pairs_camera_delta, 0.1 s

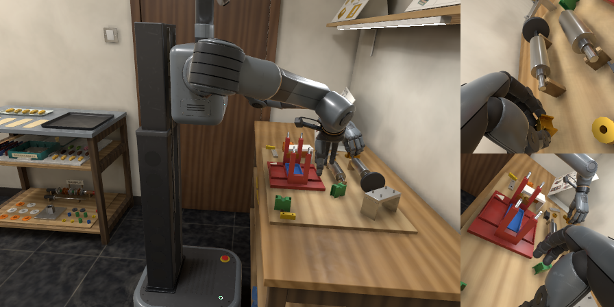R 274 35 918, -3 93 37, 31 -35 88, 71, tips 17 3 124, 28 90 125, 6 90 125, -17 90 121. L 538 -5 1337, 26 91 32, -21 -28 94, 16, tips 17 -30 123, 25 -63 125, 6 -62 125, -14 -59 120. Base. Camera 1283, 4 -93 -37

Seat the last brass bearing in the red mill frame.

R: position x=+0 y=+0 z=+0 grip=+1 thumb thumb_x=+0 thumb_y=+0 thumb_z=+0 index index_x=+0 index_y=-1 index_z=+0 middle middle_x=+0 middle_y=+0 middle_z=+0 ring ring_x=+0 ring_y=+0 ring_z=+0 | L: position x=+0 y=+1 z=+0 rotation rx=-0.3 ry=+1.5 rz=-3.9 grip=-15 thumb thumb_x=+3 thumb_y=-13 thumb_z=-4 index index_x=-1 index_y=+13 index_z=-4 middle middle_x=+0 middle_y=+0 middle_z=+0 ring ring_x=+0 ring_y=-1 ring_z=+0 | base forward=+0 left=+0 turn_left=+0.0
